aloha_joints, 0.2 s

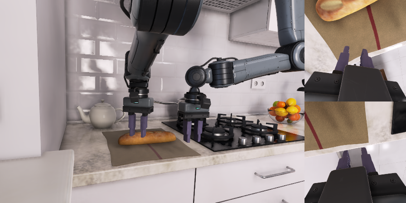R joints -9 15 -70 99 20 -82 61, 139 14 68, 0 0 -100, -18 -98 0, 30. L joints -28 10 -16 110 -12 -80 -15, 236 175 78, 0 -1 -100, -71 -71 1, 30. Torso joints 757. Base. Camera -326 451 261, 86 -50 -12, -50 -86 4
[-0.486, 0.182, -0.271, 1.914, -0.203, -1.396, -0.261, 0.32, -0.151, 0.265, -1.216, 1.733, 0.352, -1.425, 1.062, 0.32, 0.757, 0.000, 0.000, 0.000]

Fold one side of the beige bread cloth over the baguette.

[-0.590, 0.172, -0.215, 1.926, -0.074, -1.314, -0.126, 0.32, -0.166, 0.242, -1.189, 1.670, 0.337, -1.373, 1.052, 0.32, 0.757, 0.000, 0.000, 0.000]
